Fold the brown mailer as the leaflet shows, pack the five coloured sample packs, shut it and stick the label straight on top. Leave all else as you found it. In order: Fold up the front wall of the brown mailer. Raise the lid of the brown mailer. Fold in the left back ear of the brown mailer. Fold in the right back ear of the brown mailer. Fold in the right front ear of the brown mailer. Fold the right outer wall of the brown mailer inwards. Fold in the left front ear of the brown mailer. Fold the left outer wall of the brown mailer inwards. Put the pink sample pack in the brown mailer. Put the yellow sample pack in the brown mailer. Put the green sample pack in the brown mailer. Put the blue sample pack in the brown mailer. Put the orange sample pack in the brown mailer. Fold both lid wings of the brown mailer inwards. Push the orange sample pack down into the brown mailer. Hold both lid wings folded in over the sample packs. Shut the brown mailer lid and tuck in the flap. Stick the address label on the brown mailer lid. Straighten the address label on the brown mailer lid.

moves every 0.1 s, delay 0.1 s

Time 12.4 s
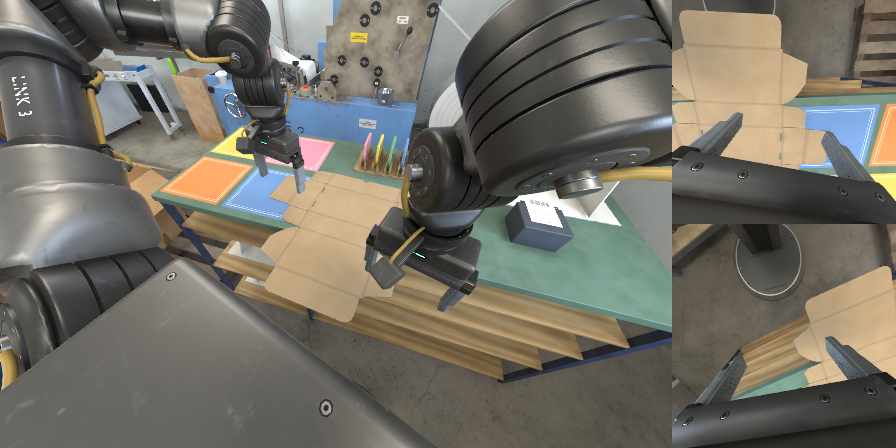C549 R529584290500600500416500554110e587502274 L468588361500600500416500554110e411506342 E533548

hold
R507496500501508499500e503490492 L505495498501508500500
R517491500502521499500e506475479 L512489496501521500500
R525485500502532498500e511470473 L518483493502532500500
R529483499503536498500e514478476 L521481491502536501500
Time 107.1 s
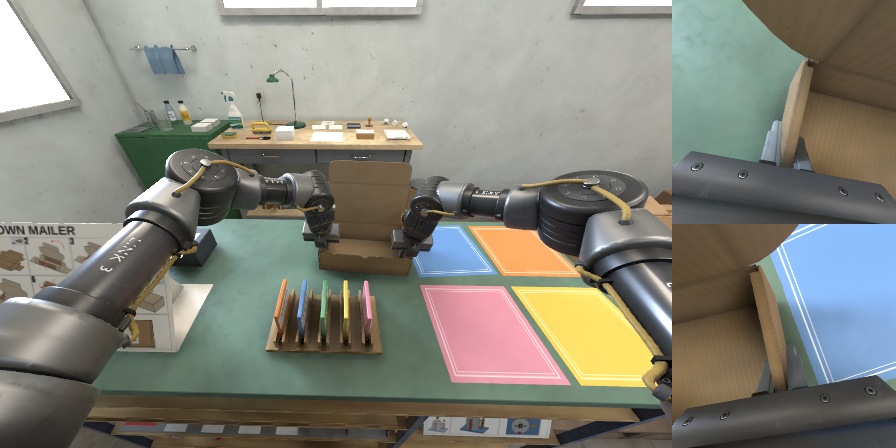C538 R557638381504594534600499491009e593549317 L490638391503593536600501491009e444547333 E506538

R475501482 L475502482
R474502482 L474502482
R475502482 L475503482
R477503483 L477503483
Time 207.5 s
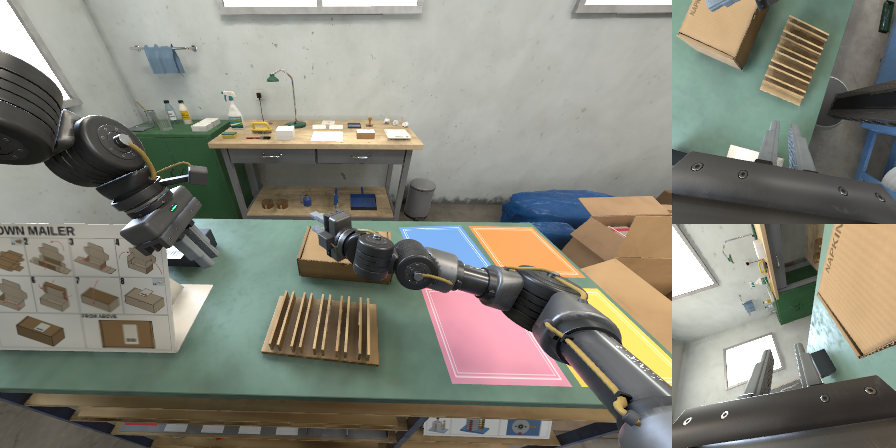C538 R485591370440517578501598480030e593593309 L444579321534594502507499400014e366513284 E506538

R493497503
hold
hold
hold
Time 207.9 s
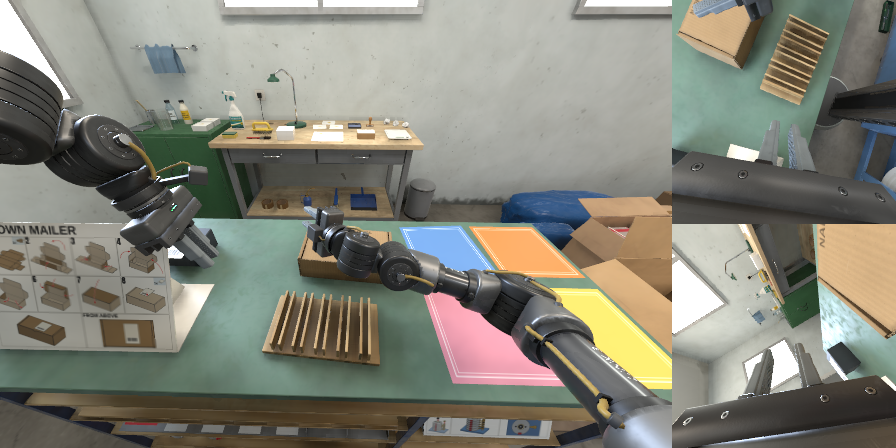C538 R481589372443515581485595472030e587596310 L444579321534594502507499400014e367513284 E506538

hold
L499500500
R499500500 L499500500
L499499500
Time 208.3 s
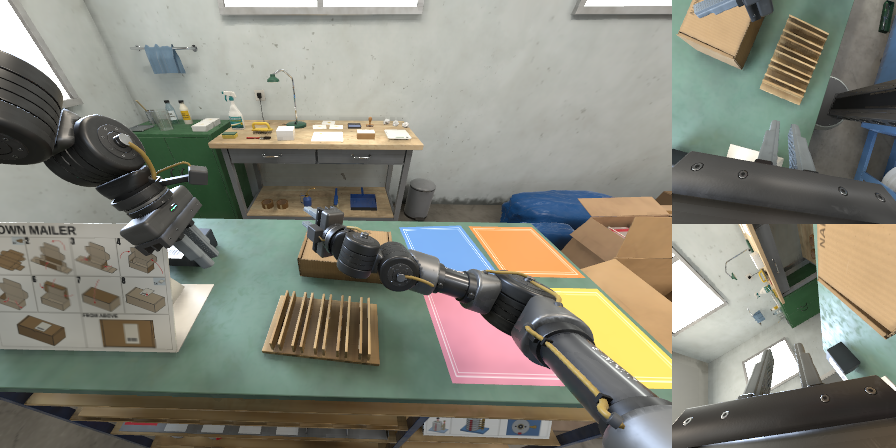C538 R481589372443515581486595472030e587596310 L444579321534594502507499400014e367513284 E506538

R499499499
hold
hold
hold
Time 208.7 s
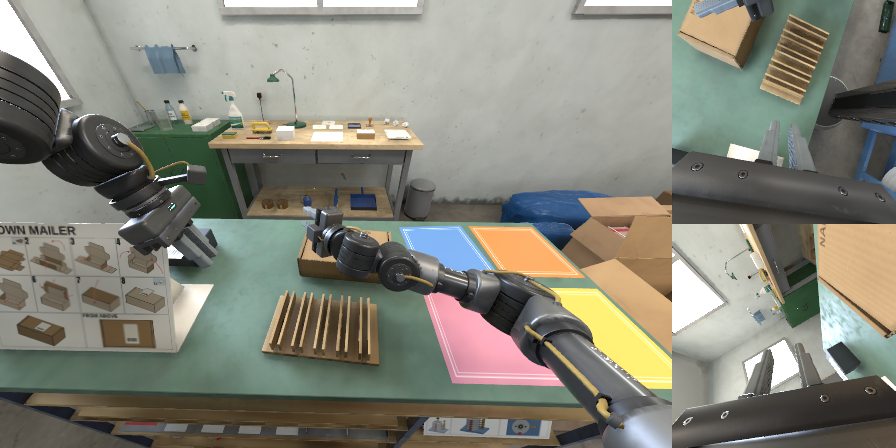C538 R481589372443515581486595472030e587596310 L443579321534594502507499400014e367513284 E506538

B500500504
L500500500 B500500514
B500500530
R498500499 L498500499 B500500547
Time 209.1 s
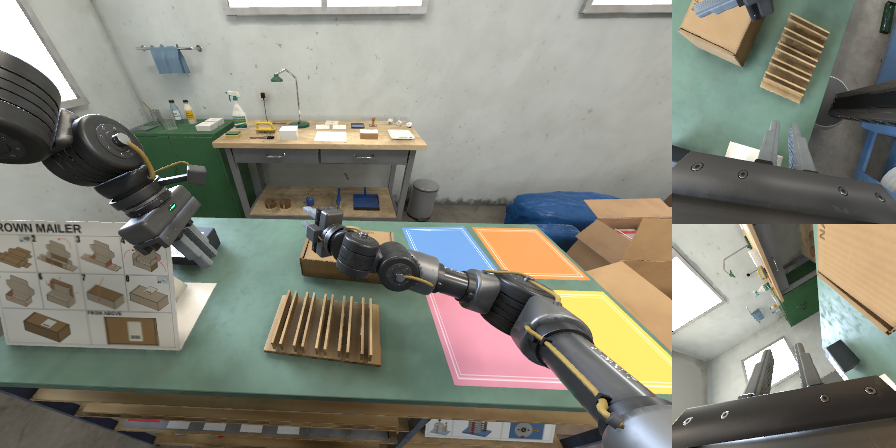C538 R481589372443515581485595472030e587596309 L443579321534594502507499400014e367513285 E506538

R497500499 B500500560
R497500499 B500500569
L499500499 B500500574
R499500500 B500500575
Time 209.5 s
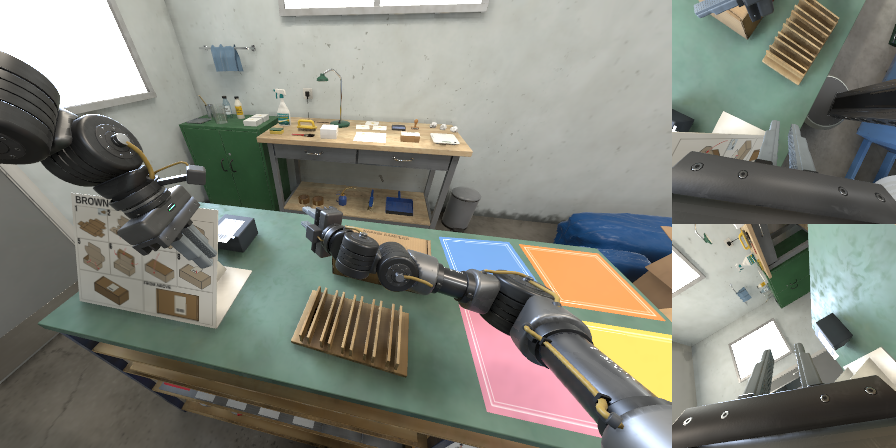C538 R480589372443515581486595472030e589596308 L443579321534594502507499400014e368513287 E506538

B500500573
B500500566
R501499499 B500500554
B500500542
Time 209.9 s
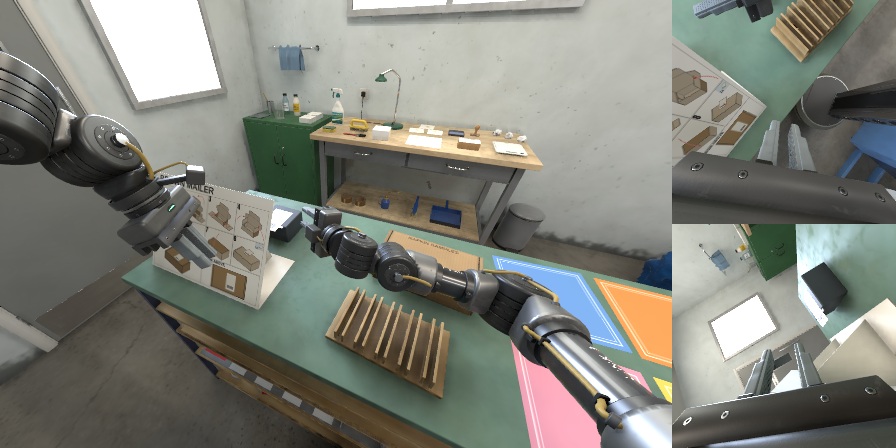C538 R480589372443515581486595472030e588596308 L443579320534594502507499400014e368513286 E506538

R503500500 B500500526
R503500501
R503500501 L503500501
hold
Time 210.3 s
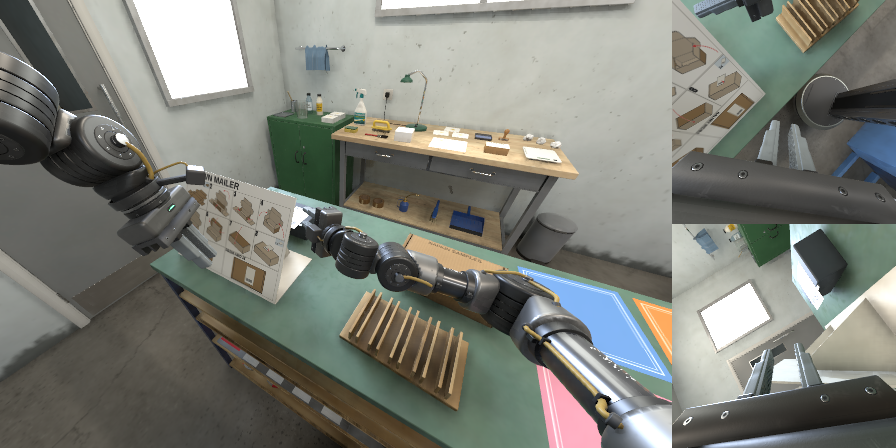C538 R481589372443515581486595472030e586596310 L443579321534594502507499400014e366513284 E506538

hold
hold
hold
R495517508
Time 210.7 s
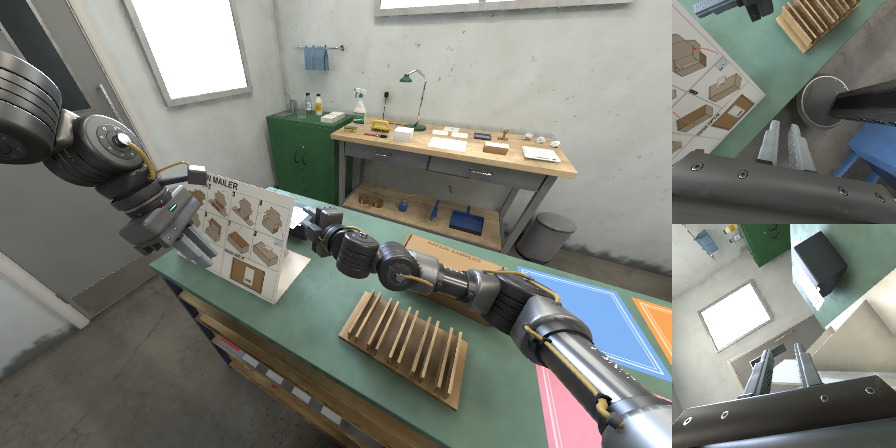C538 R481589372443515581486595472030e586596310 L443579321534594502507499400014e367513284 E506538

R491534517
R487546522
R486546523
R484544524
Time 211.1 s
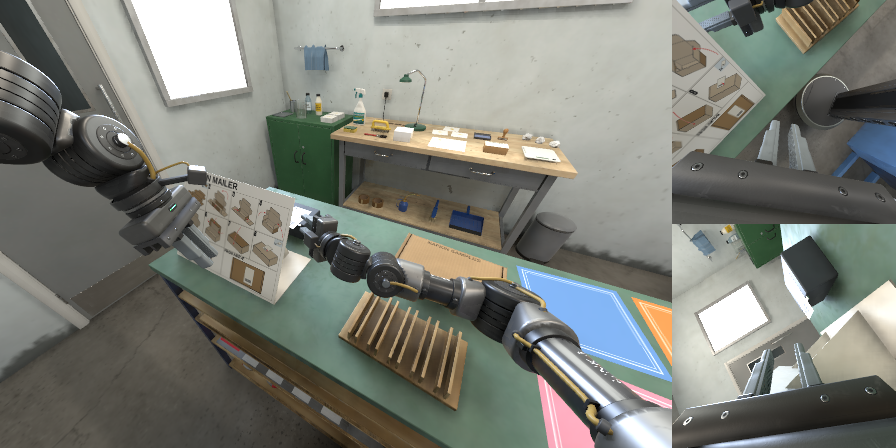C538 R477601378443515581486595472030e583600309 L443579321534594502507499400014e366513284 E506538

R482541527e469509499
R478534532
R477528533
R484517524
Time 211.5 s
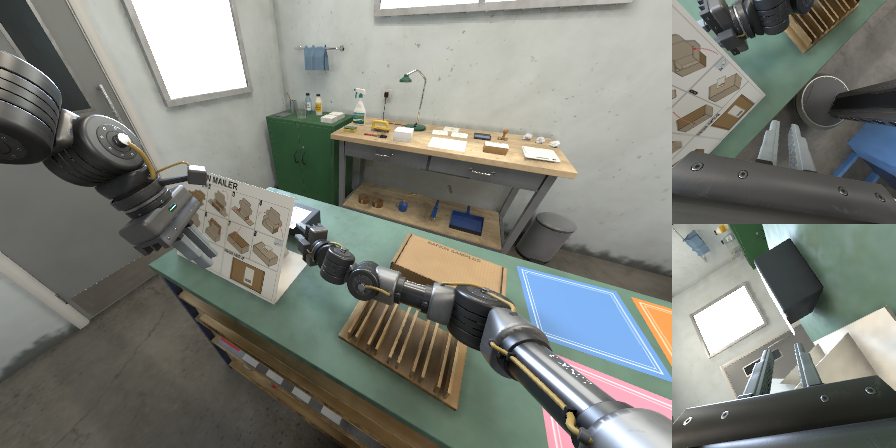C538 R470616389443515581486595473030e571604308 L443579321534594502507499400014e366513284 E506538

hold
hold
R501499499
hold
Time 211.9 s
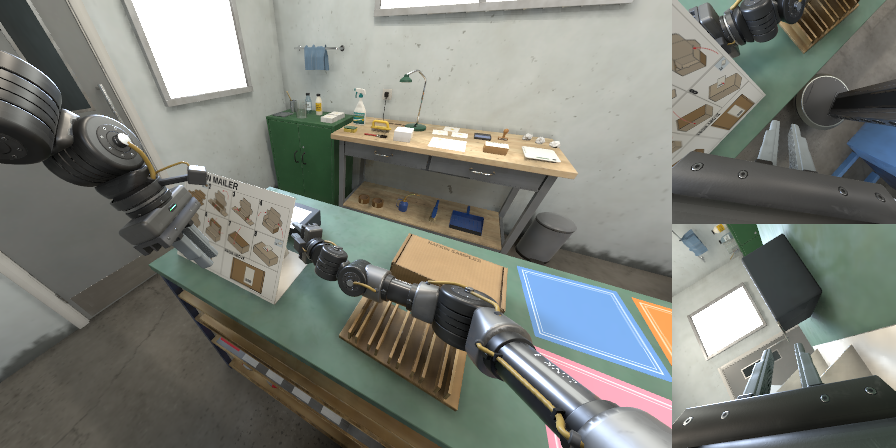C538 R467619393443515581486595473030e564604308 L443579321534594502507499400014e367513284 E506538

R495502507500500500494
R488506518
R485507523
R487505519
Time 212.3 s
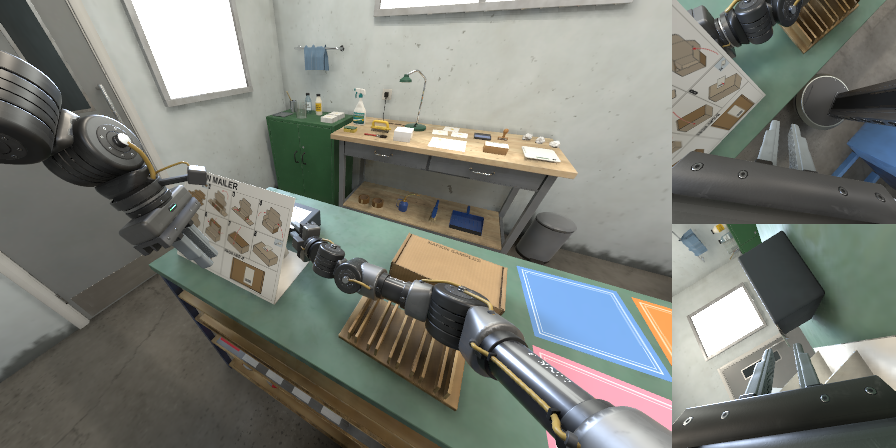C538 R464620397443515581486595473024e560603308 L443579321534594502507499400014e366513284 E506538

R491502513
R493500511
R495499508
R497499505
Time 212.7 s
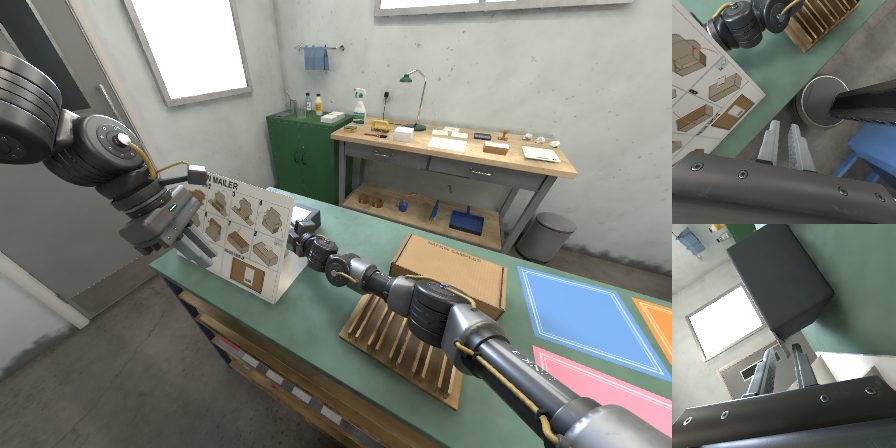C538 R460621403443515581485595473024e551601308 L443579321534594502507499400014e366513284 E506538

hold
hold
hold
R501500500500500500476
hold
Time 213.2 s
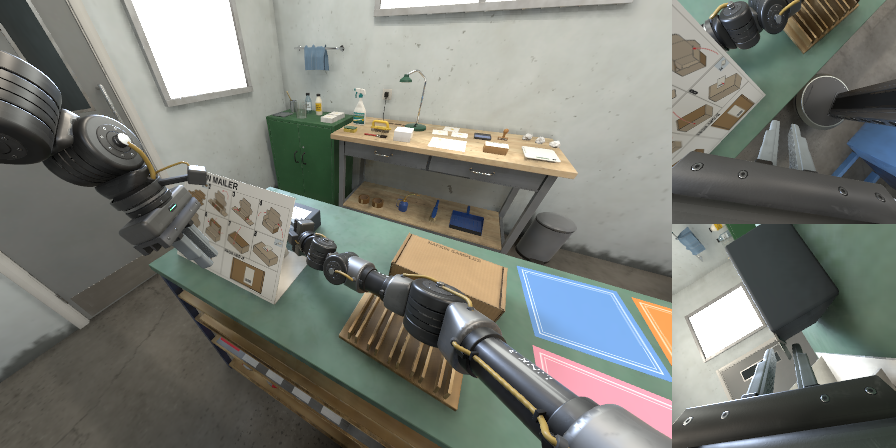C538 R460621404443515581486595473024e548600308 L443579321534594502507499400014e367513284 E506538

hold
hold
hold
hold
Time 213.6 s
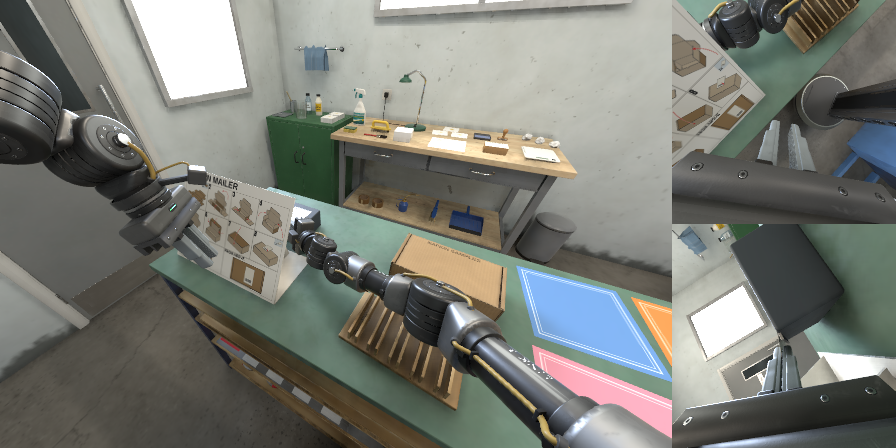C538 R460620404443514581485595474000e548599309 L443579321534594502507500400014e366513284 E506538

hold
hold
R500502499
R500500499
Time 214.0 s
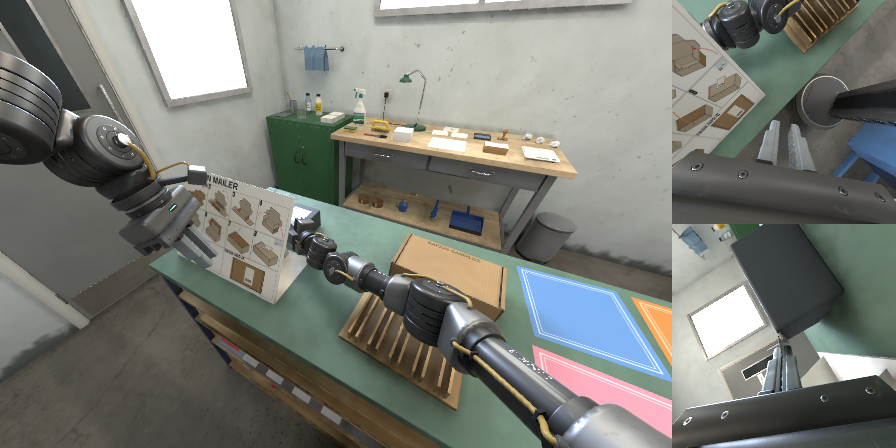C538 R460620404443513581485595474000e548600309 L443579321534594502507499400014e366513284 E506538

R500497499
R500493499
R500479499
R500465498498500501500
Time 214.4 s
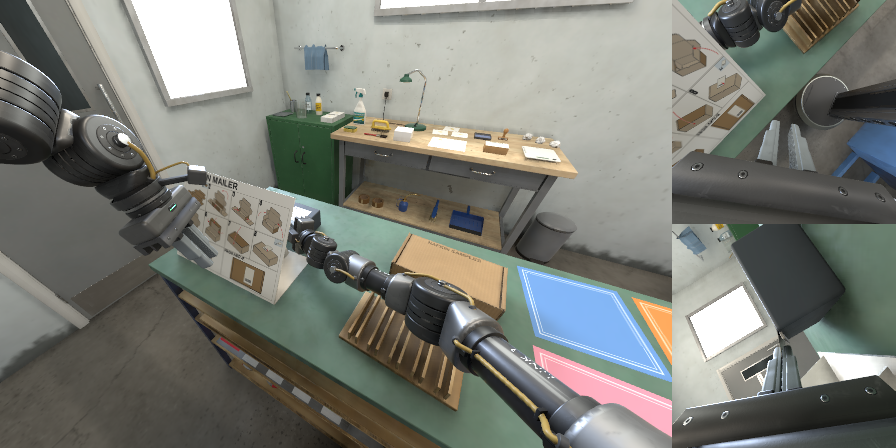C538 R460619404443514581486595473000e550599309 L443579321534594502507499400014e367513284 E506538

R503451495497496502500
R505450493496491502500e530474515
R506465494497492501500
hold
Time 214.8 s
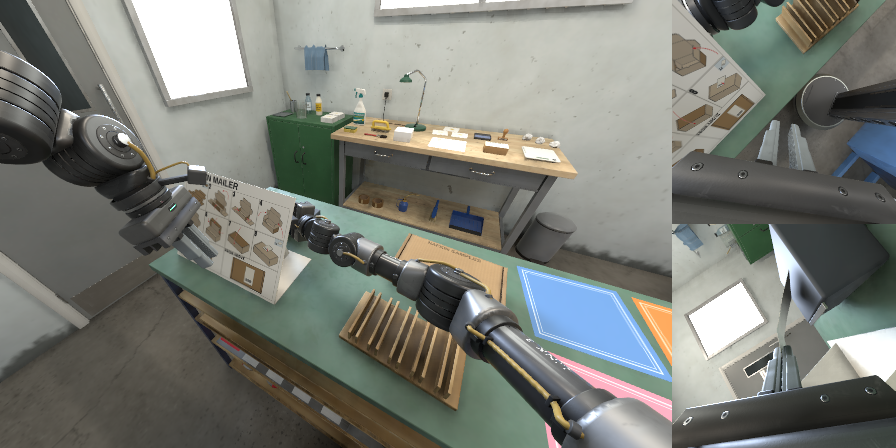C538 R461603402439516578485594469000e557593313 L443579321534594502507499400014e367513284 E506538

R500498499
hold
hold
B500500497
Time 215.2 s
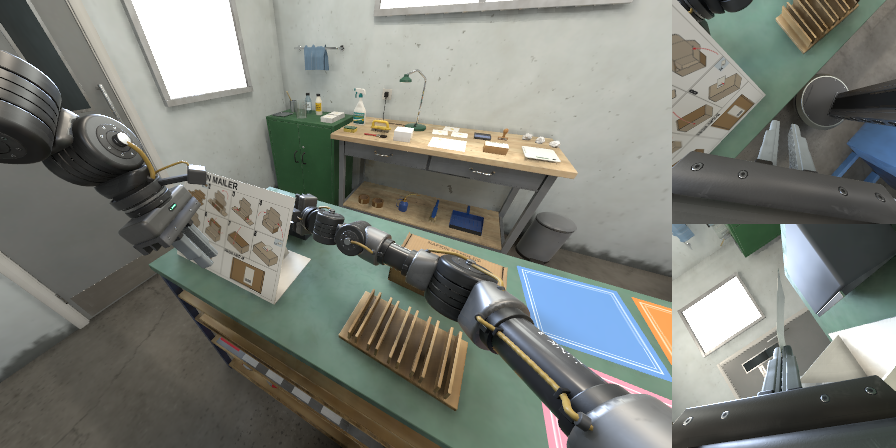C538 R461599401436517575486593467000e560590314 L443579321534594502507499400014e367513284 E506538

B500500486
B500500469
R503500501 L502500501 B500500453
B500500440
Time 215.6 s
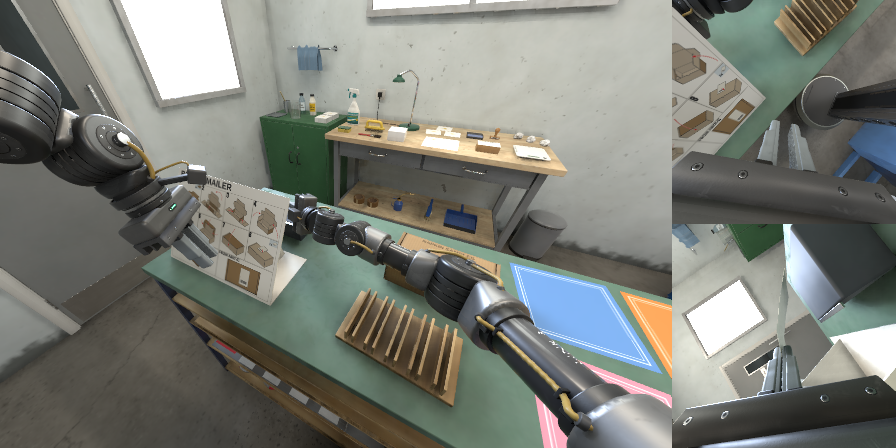C538 R462599401436517575486594467000e560590315 L443579321534594502507500400014e367513284 E506538

B500500430
R502499500 L502499500 B500500426
R501499499 B500500425
B500500429
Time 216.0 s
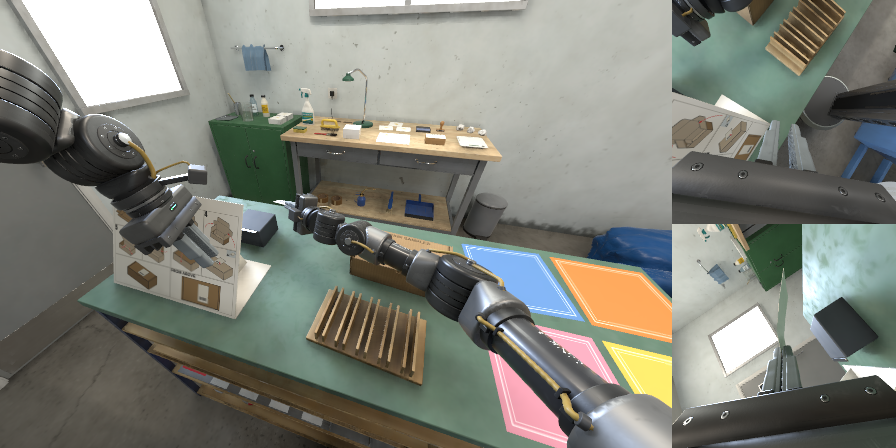C538 R462600402436517575486593467000e560590314 L443579321534594502507499400014e367513284 E506538

B500500436
B500500448
B500500462
R498500499 B500500479
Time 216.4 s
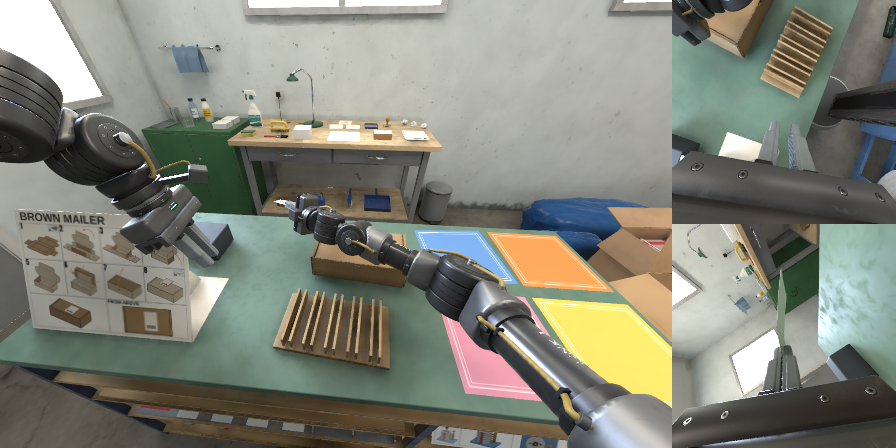C538 R462599402436517575486593467000e560590314 L443578321534594502507499400014e367512284 E506538

R497500499 L498500498
R496499499
L498500499
hold
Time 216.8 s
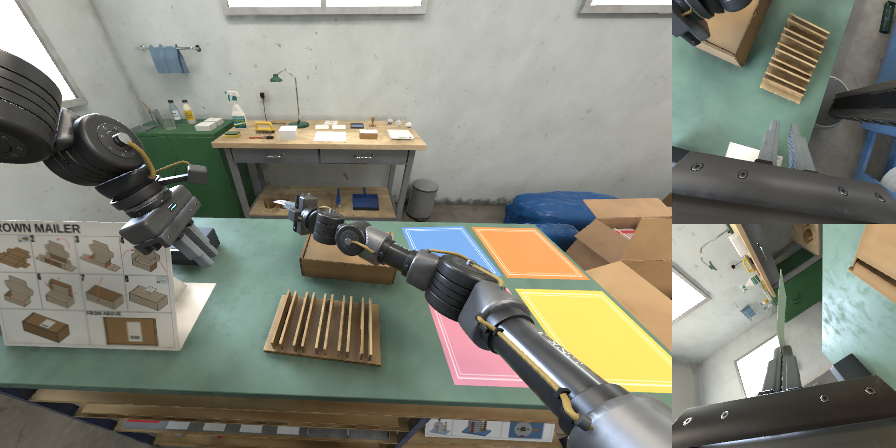C538 R462599401436517575486593467000e560590314 L443579321534594502507499400014e367513284 E506538

hold
R501500500 L501500500
hold
hold
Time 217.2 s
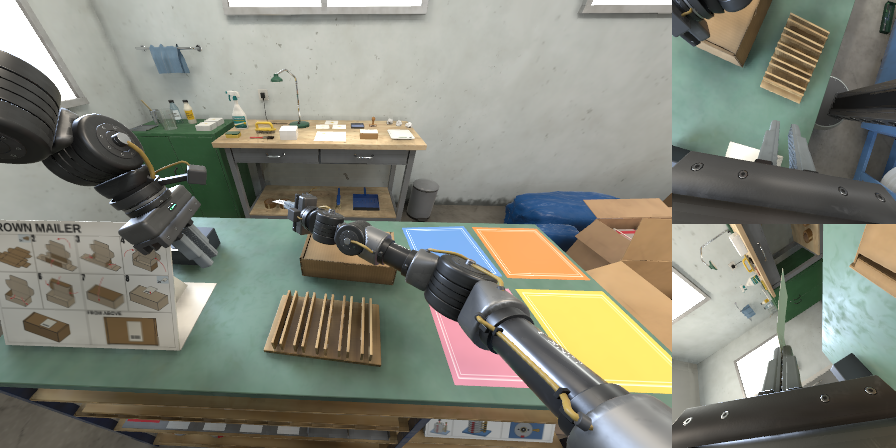C538 R461599401436517575486593467000e559590314 L443579321534594502507499400014e366513284 E506538

R518496491499497500500 L513504516500501500500
R536492481497495501500 L526508533500503499500
R552490476496493501500 L536511545500504499500
R554492475496493502500 L539511547501504499500
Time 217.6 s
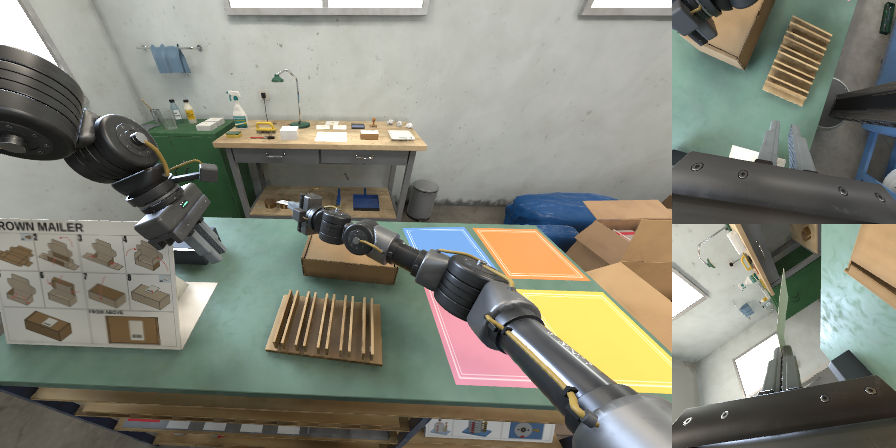C538 R468598399434518573487593466000e569590315 L448580326535594501506499400014e372512290 E506538

R552492475496492501500 L536511546501503499500e539497536
R548494473496492501500e560496488 L533512545501503498500e540499535
R548496473496492501500e557494485 L533511545501503498500
R550499473496492501500 L535511546501504498500
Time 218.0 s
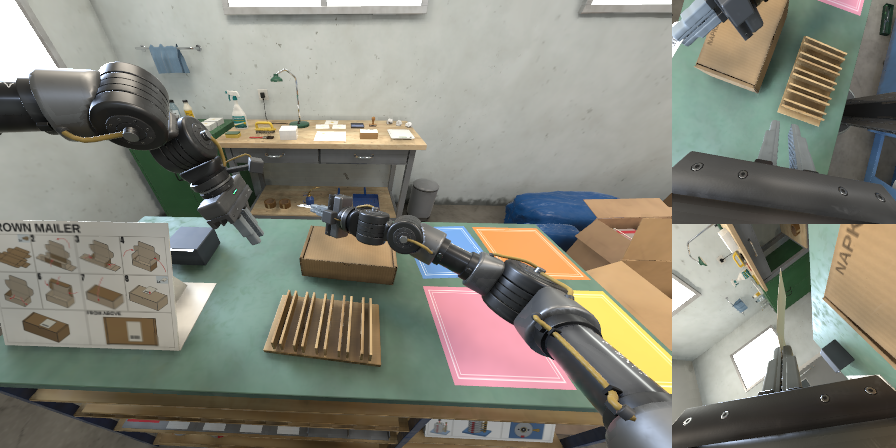C538 R486595389428520566489591460000e591590311 L460584343536593500501499400014e386511304 E506538

R552501474496492501500 L536511546501504498500
R553502474496492501500 L536512547502504498500
R551501473496492501500 L534512545502503499500
R547500474496493501500 L534511546502503499500
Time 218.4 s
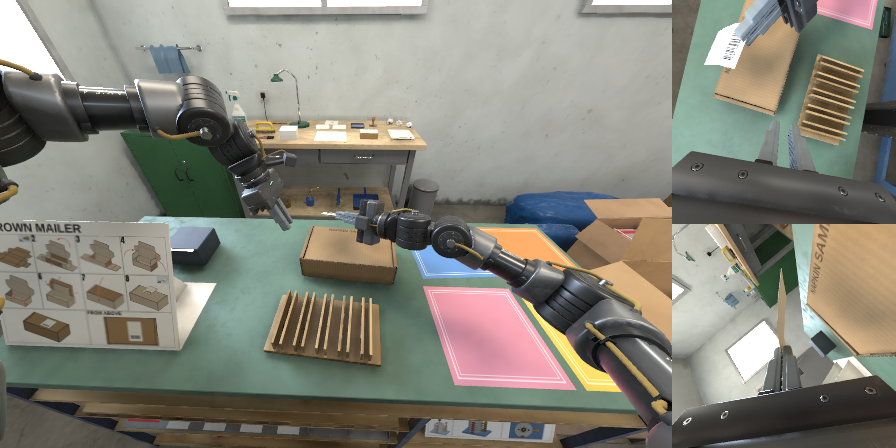C538 R505595379421522558492589454000e610589303 L473589360538592498495500400014e402513316 E506538

R532500482497495501500 L534511545501503498500
L535511546501503498500
L534512546501503498500
L532512545501503499500
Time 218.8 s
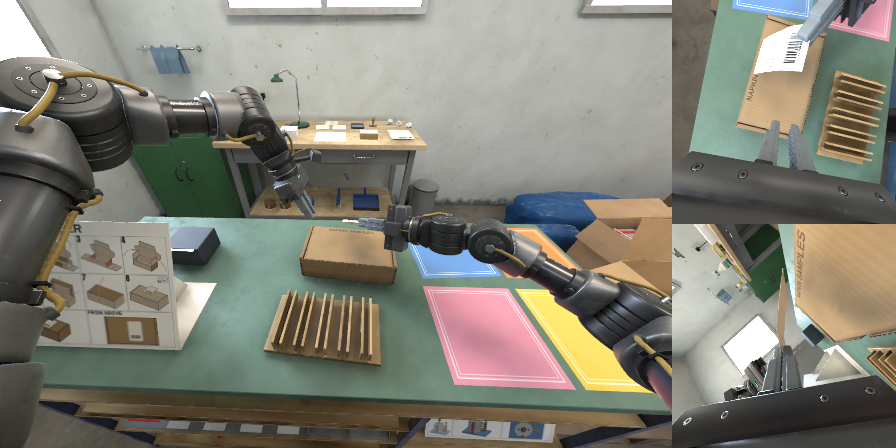C538 R518595372418523552493587451000e622588296 L486593378540592497491501400014e422519325 E506538

R500500500 L522508530501502499500
hold
hold
hold
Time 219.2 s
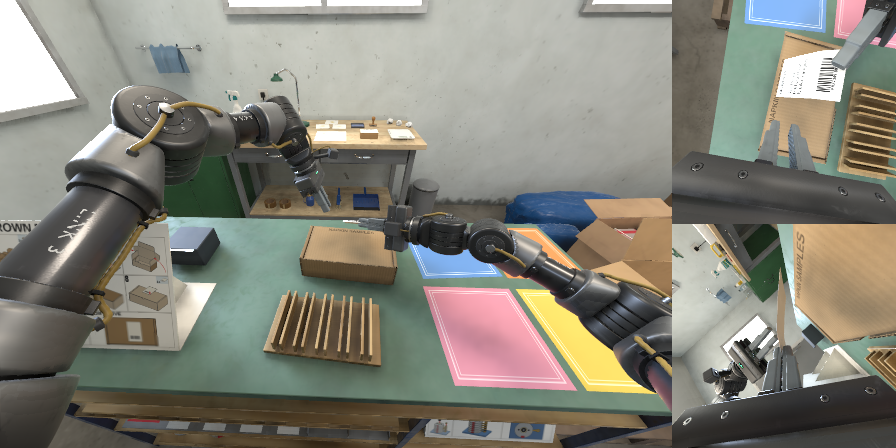C538 R518595372417523551494587450000e622588296 L495596389540591496488501401014e441526328 E506538

hold
hold
L502500501
R502501501 L503499501
